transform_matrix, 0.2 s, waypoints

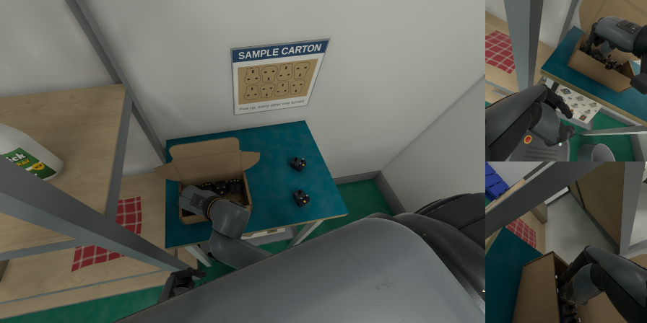R 414 30 862, 50 -2 -87, 56 77 31, 0, tips 15 34 124, 24 50 125, 6 44 67, -13 42 59. L 189 68 819, -6 -83 -55, -85 -24 47, 4, tips 17 -32 123, 25 -61 125, 6 -44 75, -13 -40 67. Base. Head -21 57. Camera 115 -24 1491, 51 -19 -84, -35 -94 0
right matrix: -0.658 0.563 0.500 0.414 0.642 0.766 -0.017 0.030 -0.393 0.310 -0.866 0.862; gripper: 0.000; thumb: 0.015 0.034 0.124; index: 0.024 0.050 0.125; middle: 0.006 0.044 0.067; ring: -0.013 0.042 0.059
left matrix: 0.523 -0.850 -0.063 0.189 -0.496 -0.244 -0.833 0.068 0.693 0.467 -0.550 0.819; gripper: 0.004; thumb: 0.017 -0.032 0.123; index: 0.025 -0.061 0.125; middle: 0.006 -0.044 0.075; ring: -0.013 -0.040 0.067
base: 0.000 0.000 0.000
head: -0.362 0.999

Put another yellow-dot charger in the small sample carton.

right gripper: 0.008; thumb: 0.017 0.030 0.124; index: 0.025 0.061 0.125; middle: 0.006 0.044 0.073; ring: -0.013 0.041 0.064
left matrix: 0.528 -0.846 -0.068 0.190 -0.496 -0.243 -0.833 0.068 0.689 0.474 -0.548 0.819; gripper: 0.005; thumb: 0.017 -0.031 0.124
head: -0.360 0.998
